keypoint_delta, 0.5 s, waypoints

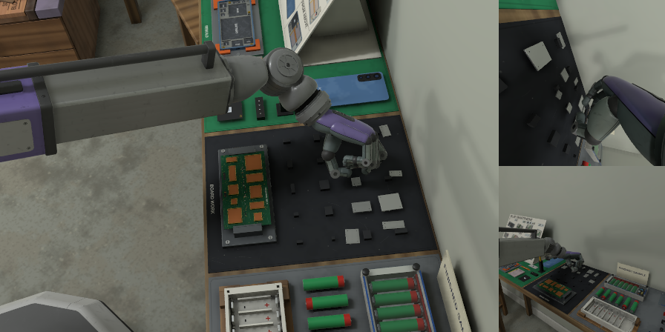R 98 879 601, 6 78 -62, 100 -5 3, 2, tips 18 32 104, 18 63 104, 7 36 87, -8 32 78, -18 32 70. Base. Camera 908, -8 81 59, 99 10 0

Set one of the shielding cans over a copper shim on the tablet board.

R500522500504500501495500500t500500500i500500500m500500499r500500500l500500500 B500500500
